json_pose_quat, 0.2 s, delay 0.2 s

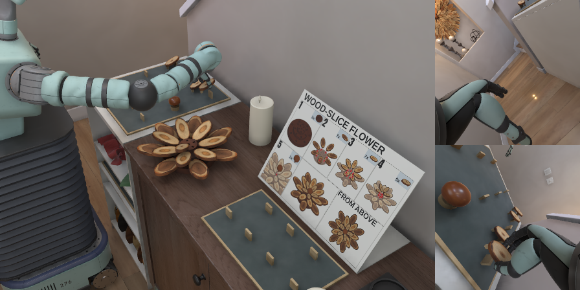R 672 -223 896, 34 1 -94, -2 100 1, 25, tips 12 18 104, 19 57 105, 3 56 105. L 179 491 809, 0 0 -100, -100 0 0, 81, tips 13 10 103, 18 -89 104, 3 -90 105. Base. Camera -70 -1558 1816, 40 68 -62, 86 -51 -1
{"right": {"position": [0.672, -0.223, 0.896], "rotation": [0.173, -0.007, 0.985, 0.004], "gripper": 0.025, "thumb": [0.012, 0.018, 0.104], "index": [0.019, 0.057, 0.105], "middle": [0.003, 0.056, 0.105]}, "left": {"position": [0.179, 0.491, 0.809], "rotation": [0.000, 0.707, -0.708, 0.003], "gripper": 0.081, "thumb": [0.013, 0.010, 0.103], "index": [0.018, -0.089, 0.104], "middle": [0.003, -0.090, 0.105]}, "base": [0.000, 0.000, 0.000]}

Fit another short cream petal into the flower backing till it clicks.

{"right": {"position": [0.642, -0.264, 0.954], "rotation": [0.188, -0.014, 0.982, -0.016], "gripper": 0.011, "thumb": [0.015, 0.045, 0.095], "index": [0.017, 0.039, 0.100], "middle": [0.003, 0.048, 0.102]}, "left": {"position": [0.179, 0.491, 0.808]}}
